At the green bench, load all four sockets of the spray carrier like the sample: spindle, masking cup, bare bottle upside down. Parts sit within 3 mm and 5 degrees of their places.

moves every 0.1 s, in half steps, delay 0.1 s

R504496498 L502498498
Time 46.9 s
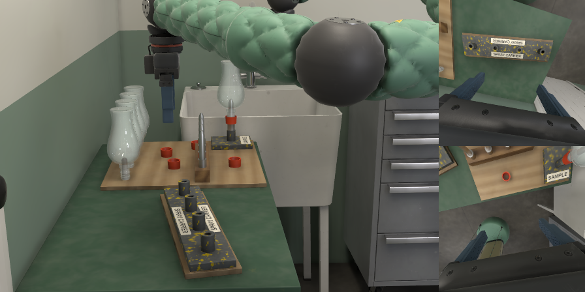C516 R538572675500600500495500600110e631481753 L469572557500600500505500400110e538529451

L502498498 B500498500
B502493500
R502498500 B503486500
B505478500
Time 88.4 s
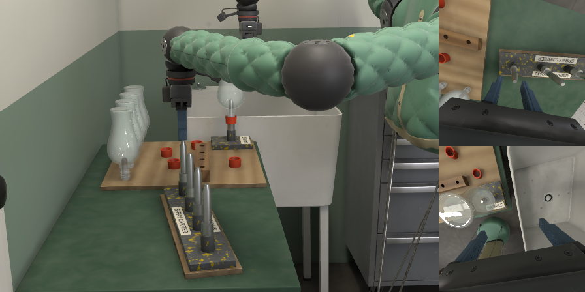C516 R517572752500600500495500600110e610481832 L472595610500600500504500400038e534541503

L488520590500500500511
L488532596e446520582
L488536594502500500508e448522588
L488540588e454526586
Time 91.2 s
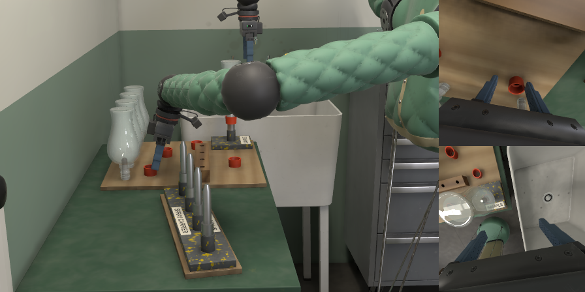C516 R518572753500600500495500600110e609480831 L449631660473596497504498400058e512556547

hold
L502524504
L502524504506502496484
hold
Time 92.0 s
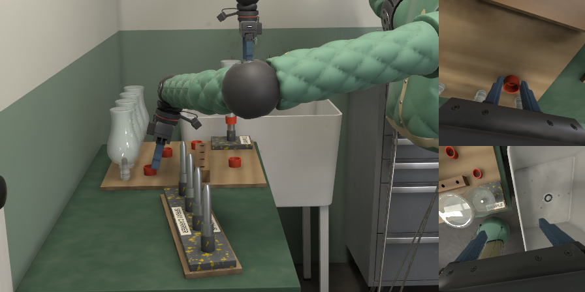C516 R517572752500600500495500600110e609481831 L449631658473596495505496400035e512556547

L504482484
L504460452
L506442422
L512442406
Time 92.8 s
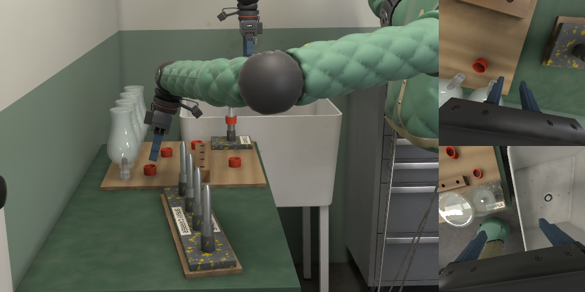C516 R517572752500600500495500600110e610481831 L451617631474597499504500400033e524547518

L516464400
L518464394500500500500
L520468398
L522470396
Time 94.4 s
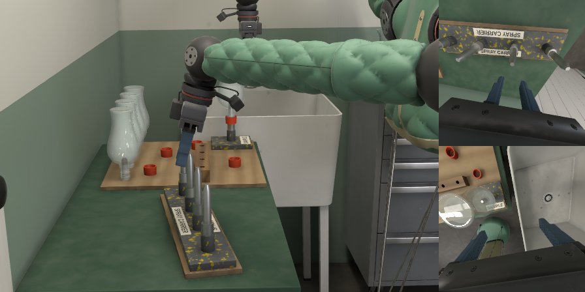C516 R517572752500600500495500600110e610481832 L477594545474597499504500400033e590535462

L546492416
L538498432
L526502452
L518508470
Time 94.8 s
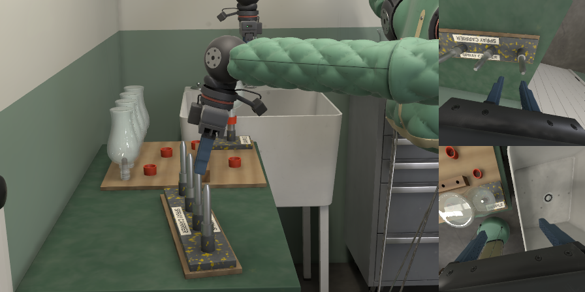C516 R517572752500600500495500600110e610481831 L486593529474597499504500400033e605535457

L510508486
hold
hold
hold
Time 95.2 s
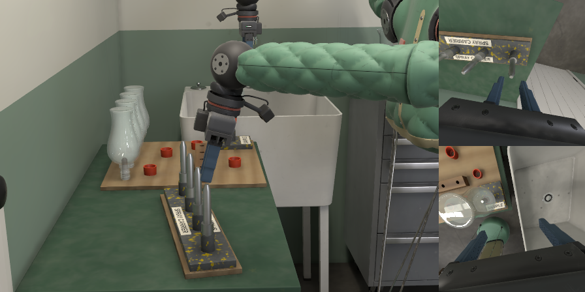C516 R517572752500600500495500600110e609481831 L488595526474597499504500400033e607536456

hold
hold
L502498504
hold
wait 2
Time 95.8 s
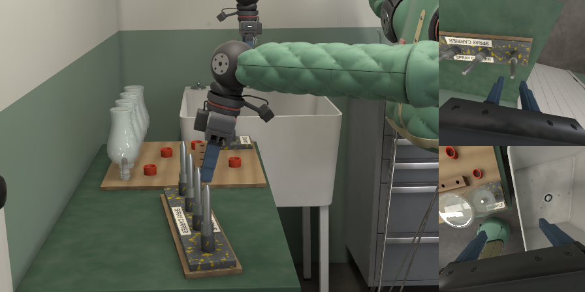C516 R517572752500600500495500600110e609481831 L488595526474597499504500400033e607536456

L500484510
L494474524500500502500
L484474552
L478482578500500504500
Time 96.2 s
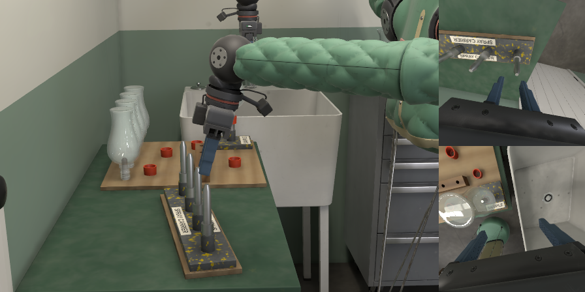C516 R517572752500600500495500600110e609481831 L486591532474596499504500400033e602535458

L472494596e412496528
L470502602500500504504
L468506604500500504500
L472512602500500504509
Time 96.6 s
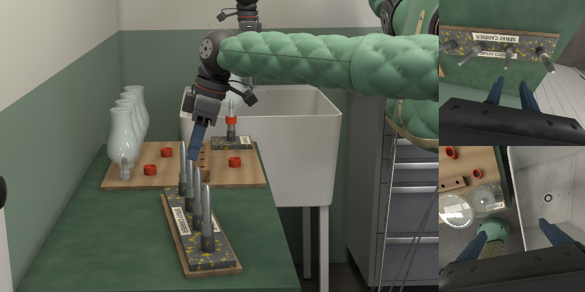C516 R517572752500600500495500600110e609481831 L479592554471596499504500400037e584535464

L470516602500500504500e402508552
L470518604500500504505e402506556
Re488494496 L470518602500500504500
L472520602500500504506
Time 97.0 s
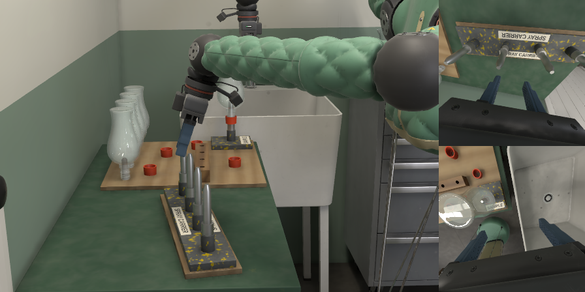C516 R517572752500600500495500600110e610482831 L472596576469595498504499400047e564536475

L470520602502500506500
L470526600502500506505
L470524598
L472526600500500504500
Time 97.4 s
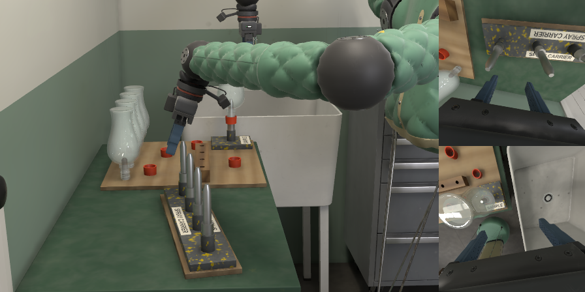C516 R517572752500600500495500600110e610481831 L464602599466594498504500400058e546540490

L472526598500500504500
L472528598500500506500
L472528598
L472528598500502504500
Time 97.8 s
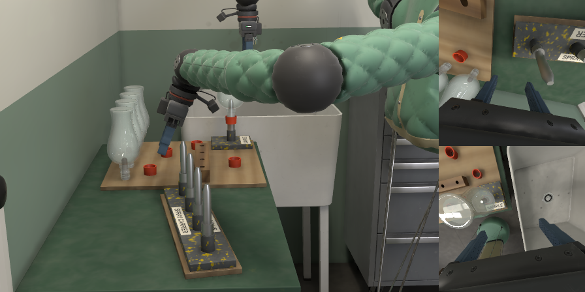C516 R517572753500600500495500600110e610481831 L457608620463593498505500400058e531544507

L470532600500502504500
L470534598500500506500
L472534594
L472536592502500504500
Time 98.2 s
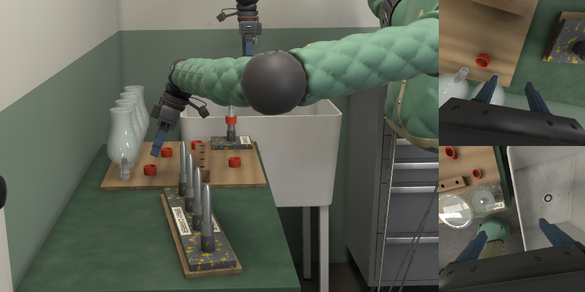C516 R517572753500600500495500600110e610481831 L450616642461592498504499400058e519550527

L476536582502500506500
L482532564
L488526542
L494522524
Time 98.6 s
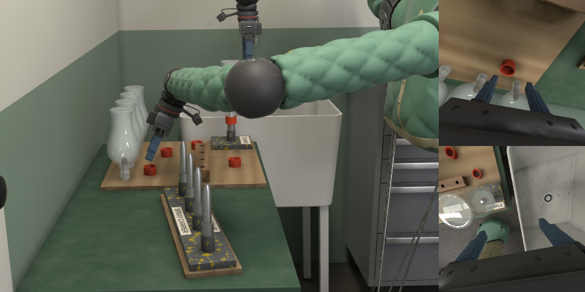C516 R517572753500600500495500600110e610481831 L445624657459591498504500400058e514555541

L500512510
L502502500500500502500
hold
L502496498
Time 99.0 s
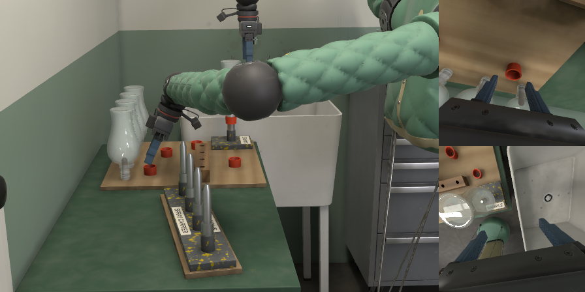C516 R517572752500600500495500600110e610481831 L445626658458591498504500400058e513556543

hold
hold
L502496496
hold
L502496496
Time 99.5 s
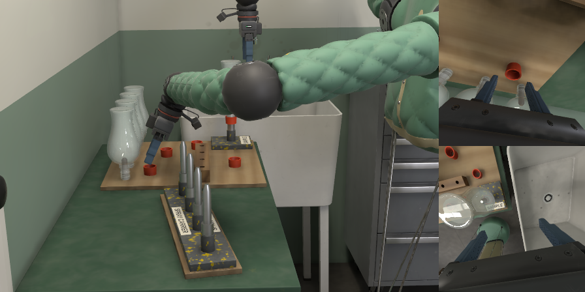C516 R517572753500600500495500600110e610481831 L445626658458591498504500400058e513556542

hold
hold
hold
L502520498500500500497
L502540498
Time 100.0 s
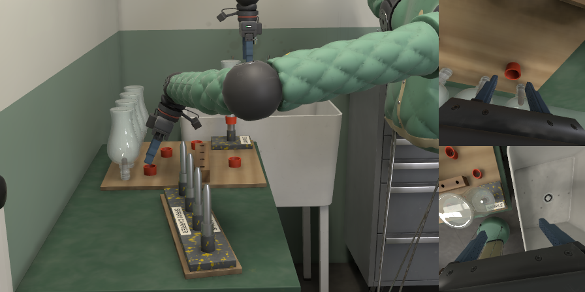C516 R517572752500600500495500600110e610481831 L445628658458591498504500400058e513556542

L502542498
L502524498502500500494
L504512498
hold
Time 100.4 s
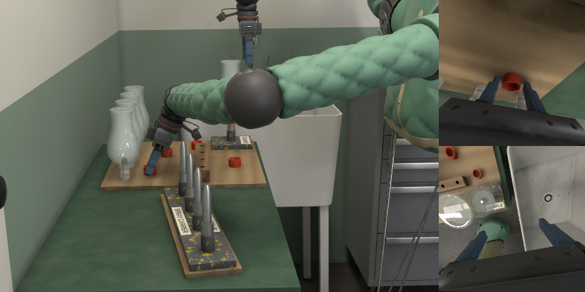C516 R517572752500600500495500600110e610481831 L445635658458591498504500400049e514560543

hold
L502496500500500500484
hold
hold
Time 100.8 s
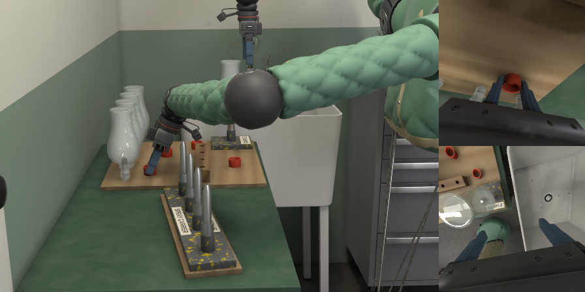C516 R517572752500600500495500600110e610481831 L445634658458591498504500400036e514560543

hold
L502486498500500502497
L502464498
L502444494
L504434488
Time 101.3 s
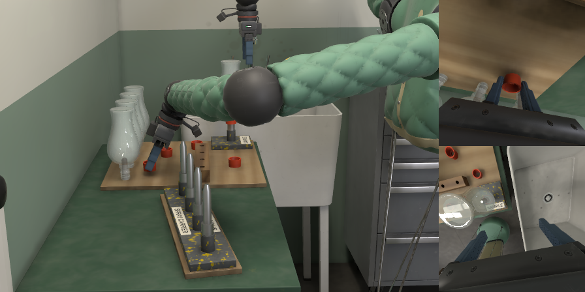C516 R517572752500600500495500600110e610481831 L445628657457590498504500400035e514557542

L510432470
L520432444
L528436420
L530442406
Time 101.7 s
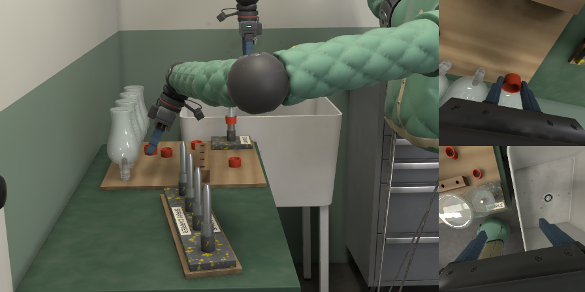C516 R517572752500600499495501600110e610481831 L448614647457590498504500400035e517549530

L532452402500500498500
L532458400
L532464398
L534466396
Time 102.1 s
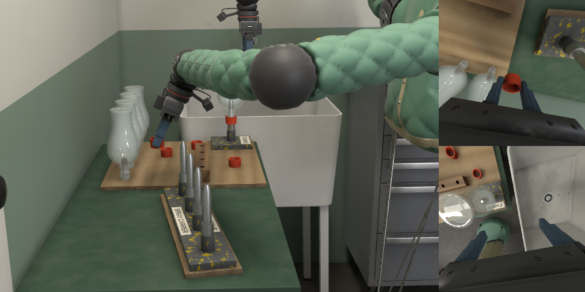C516 R517572752500600500495500600110e610481831 L455606626458591498504500400035e528543511

L534468394
L534470392
L534474394
L534476396
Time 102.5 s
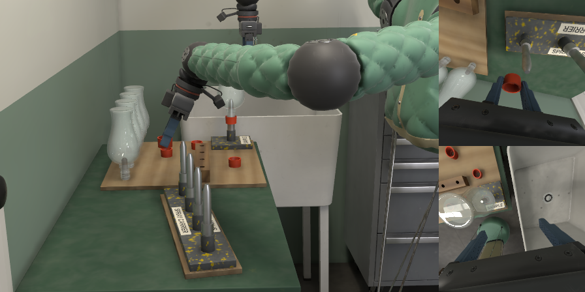C516 R517572752500600500495500600110e610481832 L463600603458591498504500400035e544540492

L534478394e578486426
L534480396e576486436
L534480392e584488434
L534482394
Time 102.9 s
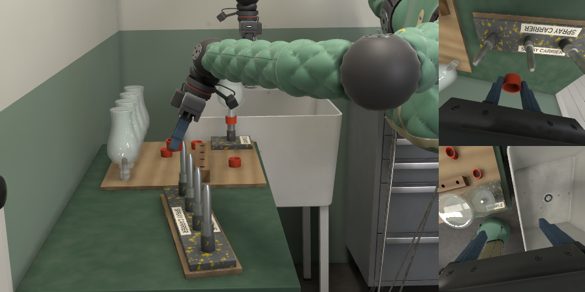C516 R517572752500600499495501600110e610482832 L470596580458591498504500400035e563537476

L534480392
L536484392
L536488392
L534490394e592494458
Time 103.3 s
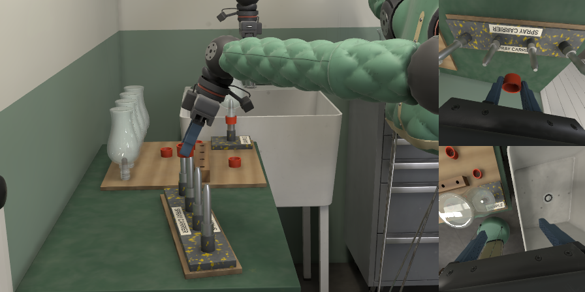C516 R517572752500600500495500600110e610482832 L478592558458591498504500400035e585536464

L534492392e592490462
L534494396
L532500406
L526504418
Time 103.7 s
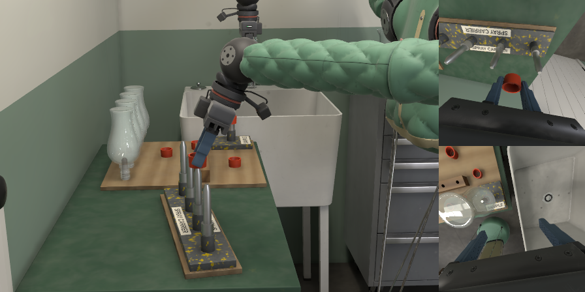C516 R517572752500600500495500600110e610481831 L485592535458591498504500400035e606535457

L518508442
L512512466
L508510484
hold
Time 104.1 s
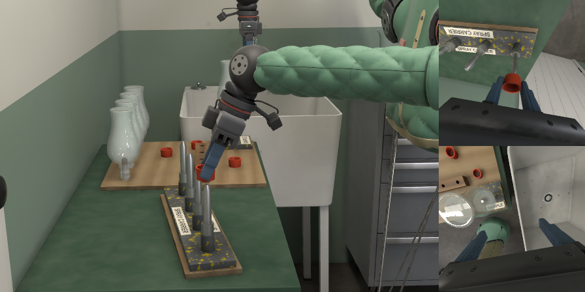C516 R517572752500600500495500600110e609481831 L488594526458591499504500400035e614536455

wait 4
L502498502
hold
L502496502
L502496502
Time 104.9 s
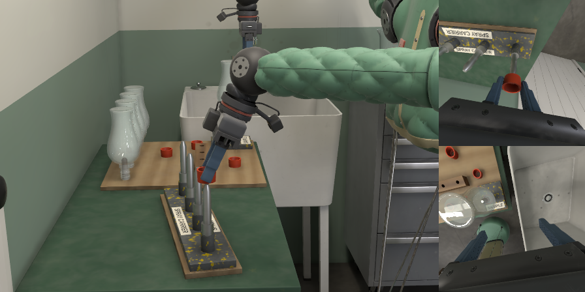C516 R517572752500600500495500600110e609481831 L488595526458591498504500400035e614536455

hold
L502498500
L502506500
L502516502
L502522502
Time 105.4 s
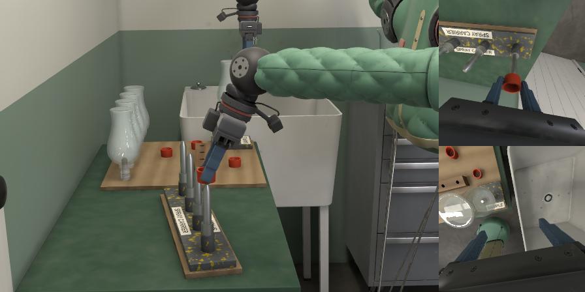C516 R517572752500600500495500600110e609481831 L488596527458591498504500400035e614536455

L502526500
L502538500
L502552500
L502562500
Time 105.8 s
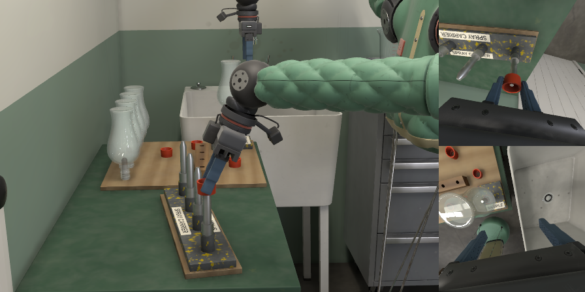C516 R517572752500600500495500600110e609481831 L488604527458591498504500400035e613538455

L502564500
L502548502
L502524502
L502508502
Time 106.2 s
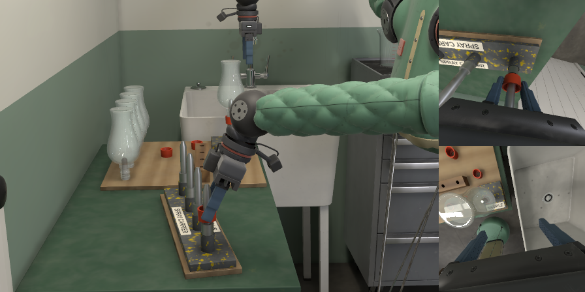C516 R517572752500600500495500600110e609481831 L488616527458591498504500400035e612541455

L502500500
hold
hold
L502500500500500500511
hold
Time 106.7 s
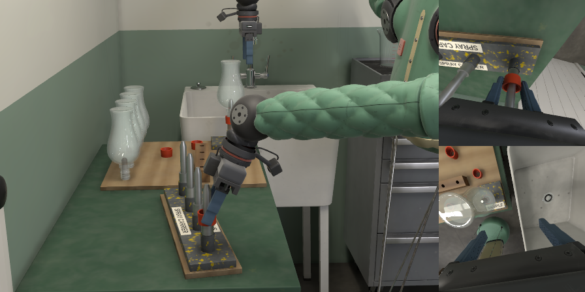C516 R517572752500600500495500600110e609481831 L488616527458591498504500400035e612541455

hold
hold
L502490500500500500512e490494502
L502470500e494486500
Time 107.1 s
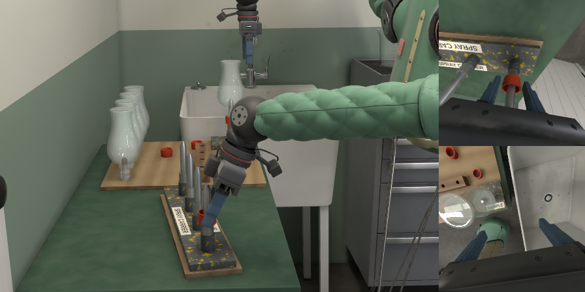C516 R517572752500600500495500600110e609481831 L488617527458591498504500400056e612540455

L502448502e498490500
L504426502e500490500
L504412504e498484500
L504412522500500498500
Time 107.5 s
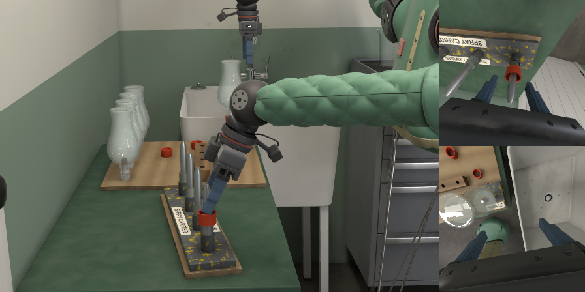C516 R517572752500600500495500600110e609481831 L488605527458591498504500400058e613537455

L506424548500500494500
L510446578500500492500
L514464600500500492500
L516482612500500490500e406494528
